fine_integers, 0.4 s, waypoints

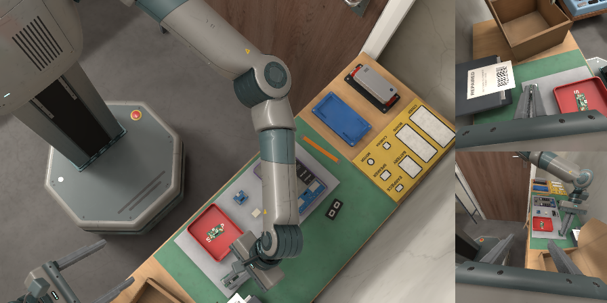R 487 -151 200, 5 74 -67, 100 -8 0, 90. L 688 7 31, -6 -49 -87, -99 11 0, 6. Base. Camera 693 -11 1179, -21 21 -96, 70 72 0
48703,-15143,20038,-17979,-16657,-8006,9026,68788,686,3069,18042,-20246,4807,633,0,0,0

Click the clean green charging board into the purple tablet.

48670,-15082,20084,-17978,-16662,-8011,9026,69042,3174,6707,20227,-18458,5375,0,9,-3,-3
